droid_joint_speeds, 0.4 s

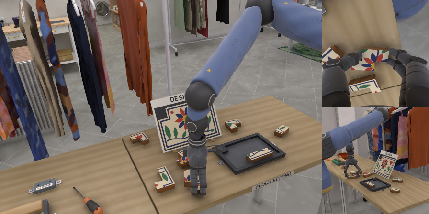R joints 107 7 -116 113 -62 6 59, 601 104 29, 0 0 -100, -69 72 0, 66, tips 0 -45 176, 15 44 178, -15 43 178. Torso joints 670. Base. Camera 103 671 764, 67 -57 -48, -67 -73 -8

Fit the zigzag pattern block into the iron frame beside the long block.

[0.06, 0.01, 0.02, 0.02, -0.01, 0.05, 0.01, 0.66, 0.000, 0.003, -0.001, 0.000, -0.004, -0.001, 0.000, -0.004, -0.001, 0.003, 0.000, 0.000, 0.000]
